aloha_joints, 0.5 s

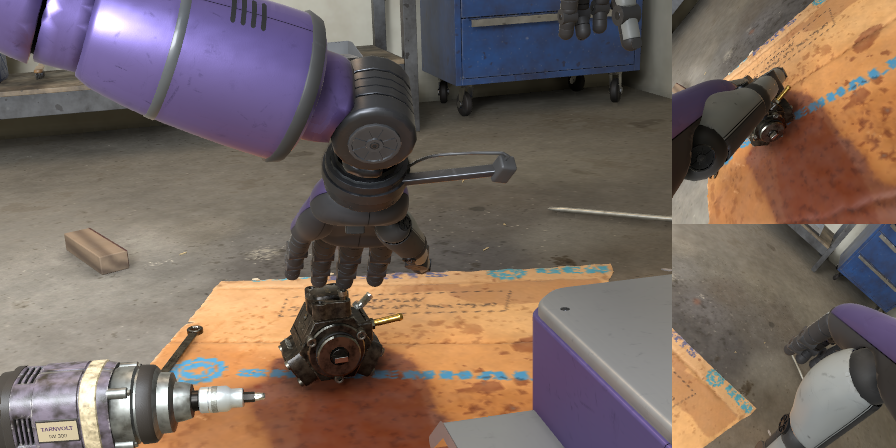R joints 65 20 -45 105 17 -94 47, 878 -142 458, 0 0 -100, 100 0 0, 168, tips 26 -19 216, 37 183 218, 7 183 219, -22 184 213, -49 181 180. L joints 67 51 -103 120 1 -69 92, 549 294 135, -7 8 -99, -99 8 7, 52, tips 97 -182 130, 47 -251 169, 6 -269 178, -31 -253 170, -70 -215 149. Torso joints 74. Camera -415 474 598, 95 -14 -30, -16 -98 -6
[1.171, 0.887, -1.804, 2.093, 0.013, -1.207, 1.601, 0.31, 0.097, -0.182, 0.130, 0.047, -0.251, 0.169, 0.006, -0.269, 0.178, -0.031, -0.253, 0.170, -0.070, -0.215, 0.149, 1.134, 0.342, -0.779, 1.829, 0.303, -1.643, 0.816, 1.00, 0.026, -0.019, 0.216, 0.037, 0.183, 0.218, 0.007, 0.183, 0.219, -0.022, 0.184, 0.213, -0.049, 0.181, 0.180, 0.074]

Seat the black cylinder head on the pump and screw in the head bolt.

[1.158, 0.916, -1.804, 2.108, 0.011, -1.194, 1.592, 0.30, 0.097, -0.181, 0.131, 0.047, -0.251, 0.169, 0.008, -0.265, 0.182, -0.031, -0.253, 0.170, -0.070, -0.214, 0.149, 1.134, 0.341, -0.779, 1.829, 0.303, -1.643, 0.816, 1.00, 0.026, -0.018, 0.216, 0.037, 0.182, 0.218, 0.007, 0.183, 0.219, -0.022, 0.184, 0.213, -0.049, 0.181, 0.180, 0.074]
